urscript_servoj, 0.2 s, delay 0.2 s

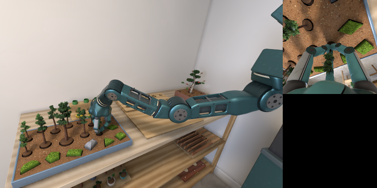R joints -81 68 43 -24 -73 -146, 234 647 61, 5 7 -100, -69 -72 -9, 0, tips 0 -7 152, 8 5 152, -8 4 152. Torso joints 542. Base. Camera -323 590 477, 90 -21 -37, -18 -98 10
servoj([-1.4101, 1.1940, 0.7430, -0.4257, -1.2714, -2.5438])
rq_move(255)
set_thumb([0.000, -0.007, 0.152])
set_index([0.008, 0.005, 0.152])
set_middle([-0.008, 0.004, 0.152])
set_torso([0.542])
set_base([0.000, 0.000, 0.0000])

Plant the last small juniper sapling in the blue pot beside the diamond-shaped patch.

servoj([-1.4116, 1.1914, 0.7441, -0.4267, -1.2708, -2.5420])
rq_move(248)
set_thumb([0.000, -0.009, 0.152])
set_index([0.010, 0.006, 0.152])
set_middle([-0.010, 0.006, 0.152])
set_base([0.000, 0.000, 0.0002])
